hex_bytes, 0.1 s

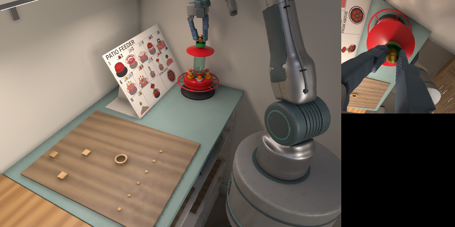R 137 423 1086, 11 99 -4, 95 -11 -29, 22. Base. Camera 694, -1 61 79, 100 1 0

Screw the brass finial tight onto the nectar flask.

7DD7FD8007FB7BDAAEDA6800800800
